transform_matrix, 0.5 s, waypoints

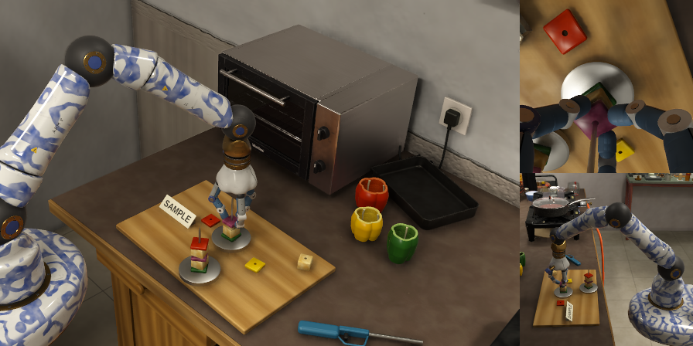R 543 -144 80, 1 -1 -100, 50 -86 1, 23, tips 0 -25 146, 9 5 141, -20 12 145. Camera -309 -1024 1058, 59 57 -57, 71 -70 5
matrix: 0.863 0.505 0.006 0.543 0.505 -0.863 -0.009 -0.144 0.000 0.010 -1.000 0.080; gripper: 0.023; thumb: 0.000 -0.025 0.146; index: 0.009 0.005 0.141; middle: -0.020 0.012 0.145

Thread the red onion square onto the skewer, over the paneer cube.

matrix: 0.863 0.505 0.007 0.543 0.505 -0.863 -0.010 -0.144 0.001 0.012 -1.000 0.072; gripper: 0.008; thumb: 0.000 -0.016 0.142; index: 0.007 0.004 0.140; middle: -0.011 0.000 0.140
